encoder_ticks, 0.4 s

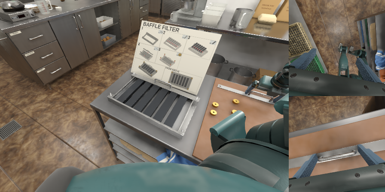R joints 109 117 -117 77 -105 60 27, 194 -767 31, 17 -30 -94, -87 -50 0, 110. L joints 102 70 -80 127 -74 105 -121, 337 278 239, 0 1 -100, 0 -100 -1, 110. Torso joints 413. Base. Head -30 46. Camera 99 -40 492, 60 -35 -72, -50 -87 0
3284,3377,716,2930,854,2728,2350,110,3207,2846,1138,3488,1206,3239,670,110,413,0,0,2048,1706,2572

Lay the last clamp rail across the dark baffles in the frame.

3284,3378,716,2930,854,2728,2350,67,3207,2846,1138,3488,1206,3239,670,110,413,0,0,2048,1706,2572
